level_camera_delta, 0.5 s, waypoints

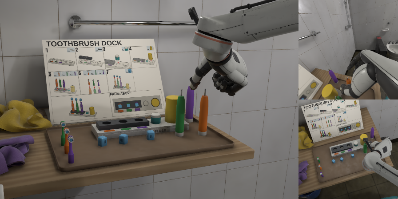R 179 221 1034, -32 69 65, 90 0 44, 40, tips 21 24 176, 21 109 178, 9 62 105, -14 57 94, -30 55 85. Camera 1190, 1 26 97, 100 -3 0

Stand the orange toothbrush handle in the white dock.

R505524494501503500499i500500500m500500500r500500500l500500500
